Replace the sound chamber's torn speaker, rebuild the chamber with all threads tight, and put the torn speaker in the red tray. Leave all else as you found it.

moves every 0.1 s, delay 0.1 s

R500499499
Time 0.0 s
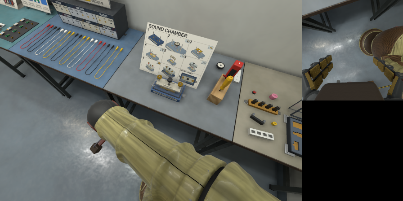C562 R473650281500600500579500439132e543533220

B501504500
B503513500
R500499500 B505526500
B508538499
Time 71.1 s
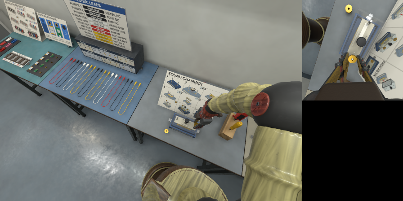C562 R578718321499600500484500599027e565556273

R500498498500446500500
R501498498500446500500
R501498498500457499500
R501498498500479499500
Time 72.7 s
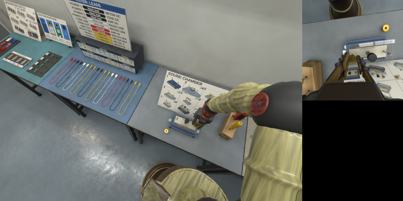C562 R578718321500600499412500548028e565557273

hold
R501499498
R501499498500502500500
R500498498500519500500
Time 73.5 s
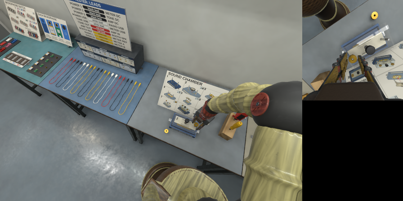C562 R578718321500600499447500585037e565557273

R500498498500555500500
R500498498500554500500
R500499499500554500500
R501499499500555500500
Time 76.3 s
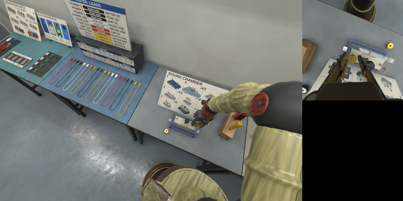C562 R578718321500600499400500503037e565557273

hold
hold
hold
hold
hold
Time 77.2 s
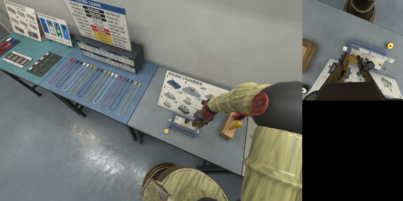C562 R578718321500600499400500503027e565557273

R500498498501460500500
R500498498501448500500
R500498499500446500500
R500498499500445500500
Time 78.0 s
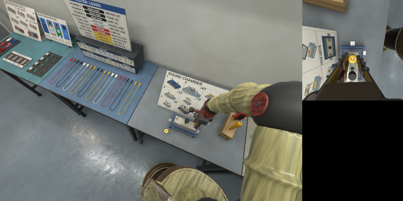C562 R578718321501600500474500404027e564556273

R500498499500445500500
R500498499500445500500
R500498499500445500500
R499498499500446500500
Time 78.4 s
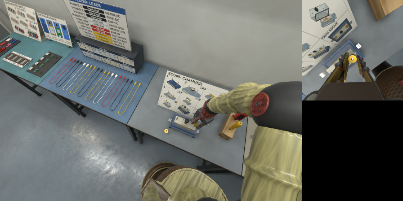C562 R578718321500600500554500416027e564556273

R499498499500446500500
R499498499499445500500
R499498499499445500500
R499498498500445500500
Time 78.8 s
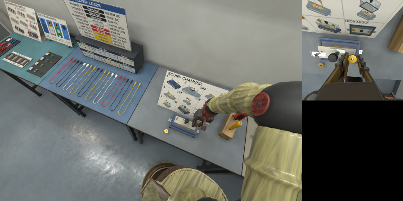C562 R578718321500600500598500482027e564556273

R499498498500445500500
R499498498500445500500
R499498498500445500500
R499498498500446500500
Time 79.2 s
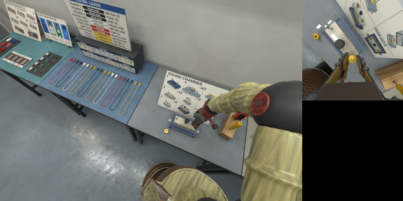C562 R578718321500600500573500569027e564556273

R499498498500446500500
R499498498500445500500
R499498498500445500500
R499498498500445500500
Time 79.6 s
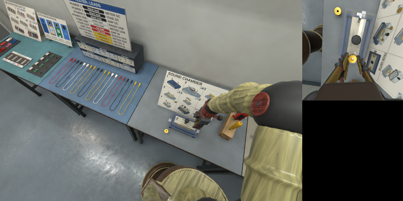C562 R578718321500600500509500600027e564556273

R499498498500445500500
R499498498499445500500
R499498498499447500500
R499498498500464500500
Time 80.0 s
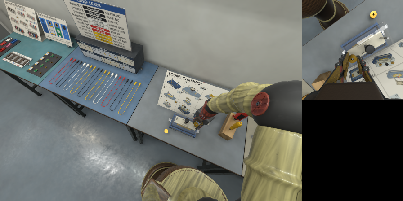C562 R578718321500600499433500574027e564556273

R499498498500485500500
hold
hold
R500498499500500500500
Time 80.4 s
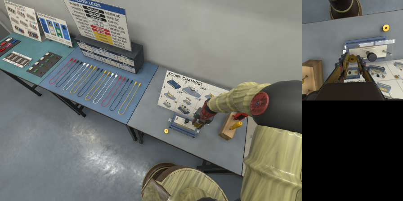C562 R578718321500600499412501548027e564556273

hold
hold
hold
R500498499500500500500
hold
hold
hold
R500498499500500500510
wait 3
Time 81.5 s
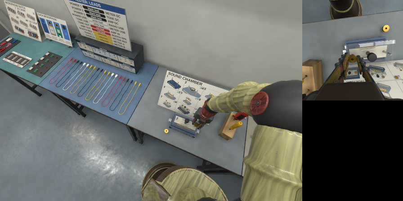C562 R578718321500600499412501547028e565556273

hold
hold
R501499498500503500500
R500499498501522500500
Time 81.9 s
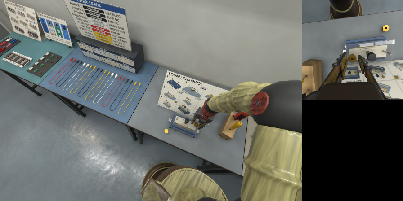C562 R578718321500600499412501547037e565556273

R499498498501543500500
R499498498500553500500
R500498499500555500500
R500499499500555500500
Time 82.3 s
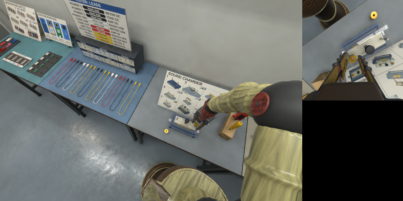C562 R578718321500600499449501586037e565556273

R500499499500554500500
R500498498500554500500
R501498498501555500500
R501498498501555500500
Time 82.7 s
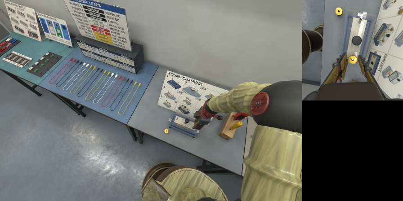C562 R578718321500600499528501596037e565556273

R500498499500554500500
R500498500500554500500
R500499499500554500500
R500499498500554500500
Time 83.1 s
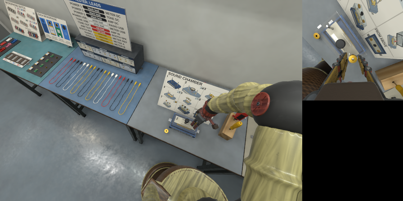C562 R578718321500600500590500544037e565556273

R500498498500555500500
R500498499500555500500
R501498499501554500500
R501499499501554500500
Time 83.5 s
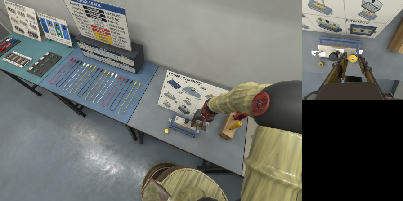C562 R578718321500600500593500464037e565556273

R500499498500555500500
R500498498500555500500
R500498499500554500500
R500498499500554500500
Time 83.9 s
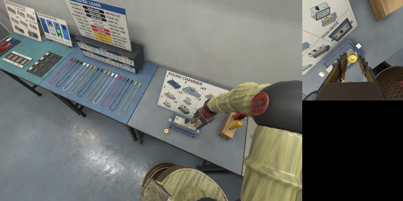C562 R578718321501600500537500407037e564556273

R500498499501555500500
R500498498501555500500
R500499498500554500500
R501499499500554500500
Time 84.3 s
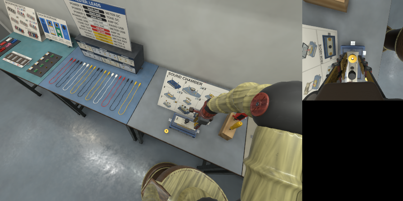C562 R578718321501600500456500410037e564556273

R500498499500554500500
R500498498501555500500
R500498498501552500500
R500498498500534500500
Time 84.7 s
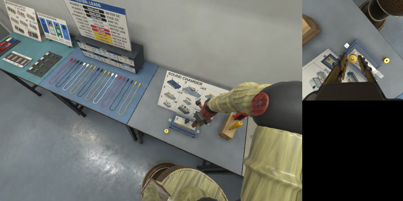C562 R578718321500600499404500471037e564556273

hold
R500499499
hold
hold
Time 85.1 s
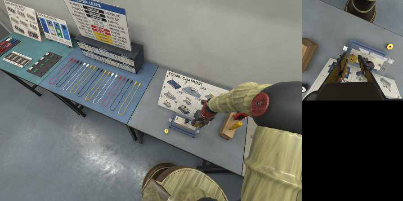C562 R578718321500600499400500501037e565556273

hold
hold
R501498498
hold
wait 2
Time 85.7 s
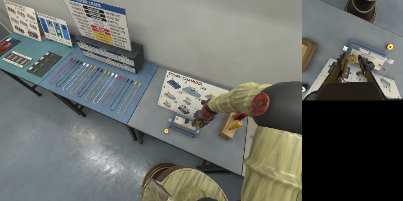C562 R578718321500600499400500500037e565556273

R500499499500501500483
hold
hold
R500498498
hold
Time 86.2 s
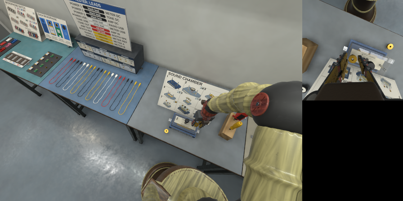C562 R578718321500600499400500501037e565556273

hold
hold
hold
hold
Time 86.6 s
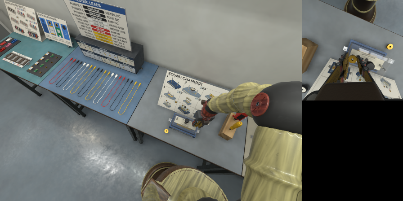C562 R578718321500600499400500501027e565556273

R500498499500499500491
R500498499500489500500
R500498499501468500500
R500498499501452500500
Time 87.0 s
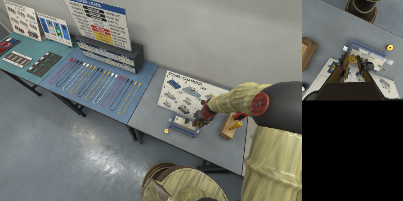C562 R578718321500600499400500494027e565556273

R500498499500446500500
R500498499500445500500
R500498499500446500500
R499498499500446500500
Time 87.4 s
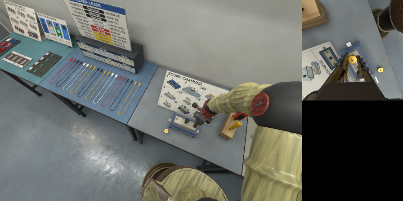C562 R578718321501600500440500420026e564556273

R499498499500445500500
R499498498500445500500
R499498498500446500500
R499498498499446500500
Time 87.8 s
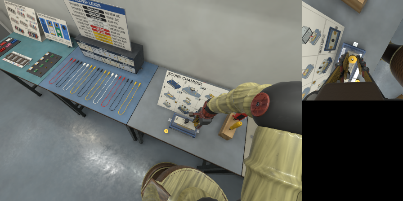C562 R578718321501600500508500400026e564556272

R499498498499445501500
R499498497499445501500
R499498497499446500500
R499498497500446500500
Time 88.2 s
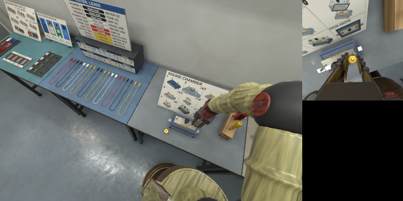C562 R578718321500600500579500439026e564556272

R499498496499446500500
R499498496499445500500
R499498496499445500500
R500498496499446500500
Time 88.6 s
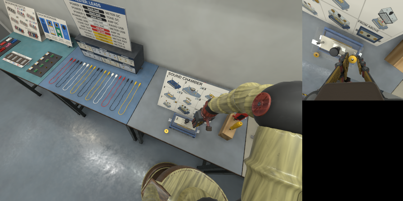C562 R578718321500600501599500516026e565556272

R500498496499446500500
R500497496500445499500
R500497496500445499500
R501497496500446499500
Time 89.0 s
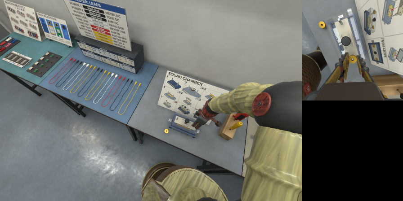C562 R578718321499600500555500583026e565556272

R501497497500446499500
R501497497500445499500
R501497498500445500500
R501498498499446500500
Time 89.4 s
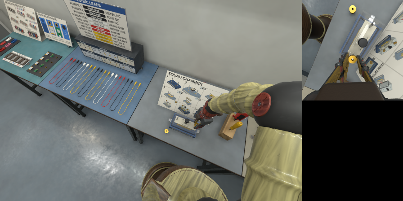C562 R578717321500600500476500597026e565556272

R501498498500446499500
R500498498500456500500
R501498498500477500500
hold
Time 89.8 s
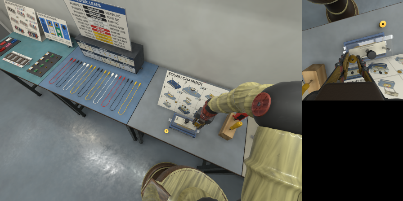C562 R578717321500600499416500554026e565556272

hold
R500493499
R501487498500502500500
R503482498500508500500
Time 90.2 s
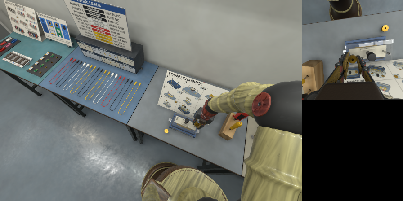C562 R578716321500600499413500549026e565555272

R505482498500514500500
R510488497500517500500
R515495496500520500500
R521503496500528500500
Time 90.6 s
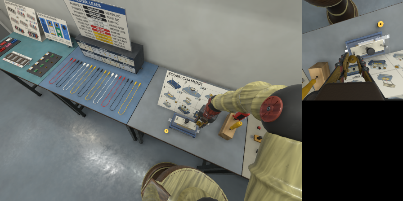C562 R581710321500600499423500563026e565552268

R524508495500535500500
R524513495500540499500
R523515495500542499500
R520517495500542499500
